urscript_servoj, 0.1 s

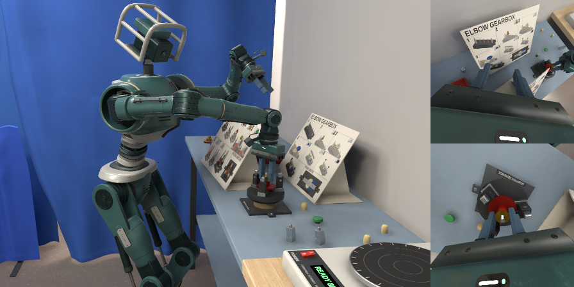R joints 100 21 -109 72 -76 79 162, 554 -114 112, 0 0 -100, -92 40 0, 29. L joints 78 65 -33 125 -101 99 41, 443 279 367, 70 -12 -70, -17 -99 1, 50. Torso joints 402. Base. Camera 906 -1562 580, -34 91 -23, 93 36 3
servoj([1.7477, 0.3578, -1.8961, 1.2492, -1.3258, 1.3853, 2.8241]) # right
rq_move(188) # right
servoj([1.3618, 1.1259, -0.5725, 2.1755, -1.7631, 1.7289, 0.7177]) # left
rq_move(139) # left
set_torso([0.402])
set_base([0.000, 0.000, 0.0000])

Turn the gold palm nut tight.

servoj([1.7479, 0.3577, -1.8965, 1.2490, -1.3254, 1.3851, 2.8322]) # right
rq_move(153) # right
set_base([0.000, 0.000, 0.0001])
